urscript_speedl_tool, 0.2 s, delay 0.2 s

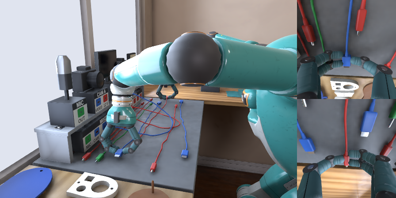R 102 334 1193, 3 98 19, -99 1 13, 7, tips 0 -13 129, 12 12 130, -12 11 130. L -90 336 588, -6 98 -18, 96 1 -27, 14, tips 0 16 129, 12 -15 130, -12 -14 131. Base. Camera 346, 0 27 96, 100 1 0

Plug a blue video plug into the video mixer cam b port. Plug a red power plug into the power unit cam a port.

speedl(in_tool([0.001, -0.003, -0.005, 0.00, 0.00, 0.00]), a=5) # right
rq_move(255) # right
set_thumb([0.000, 0.000, 0.000]) # right
set_index([0.000, 0.000, 0.000]) # right
set_middle([0.000, 0.000, 0.000]) # right
speedl(in_tool([-0.002, 0.000, -0.008, 0.00, 0.00, 0.00]), a=5) # left
rq_move(254) # left
set_thumb([0.000, 0.000, 0.000]) # left
set_index([0.000, 0.000, 0.000]) # left
set_middle([0.000, 0.000, 0.000]) # left
set_base([0.000, 0.000, 0.00])
